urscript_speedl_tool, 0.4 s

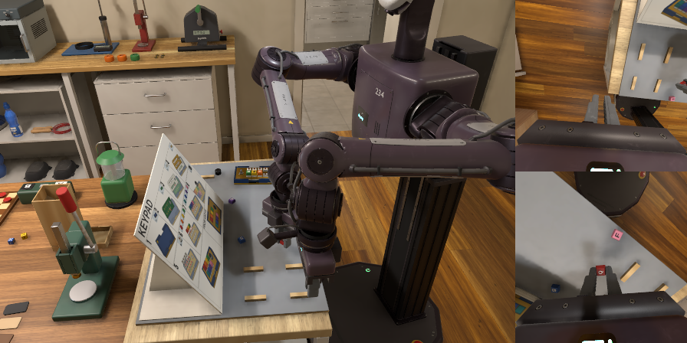R 48 749 783, 0 100 0, 71 0 -70, 17. L 86 610 509, 0 100 0, -9 0 100, 10. Base. Camera 800, -2 56 83, 100 3 0

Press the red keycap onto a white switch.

speedl(in_tool([0.138, -0.166, -0.055, 0.00, -0.01, -1.43]), a=5) # right
rq_move(255) # right
speedl(in_tool([0.000, 0.001, 0.001, 0.00, 0.00, 0.00]), a=5) # left
rq_move(232) # left
set_base([0.000, 0.000, 0.000])
